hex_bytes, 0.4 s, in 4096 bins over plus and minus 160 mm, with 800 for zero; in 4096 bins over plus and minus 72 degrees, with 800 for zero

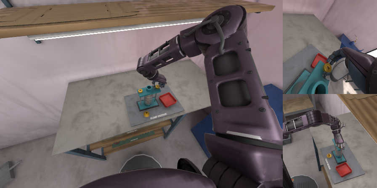R 103 429 401, 0 100 -1, 95 0 30, 31, tips 12 18 104, 20 61 105, 5 61 106, -8 34 55, -18 33 49. Base. Head -7 52. Camera 1518, 0 78 62, 100 0 0

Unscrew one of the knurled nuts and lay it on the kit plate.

80C8057FF8018048A09DB800800800800800800800800800800800800800800800800800800800800
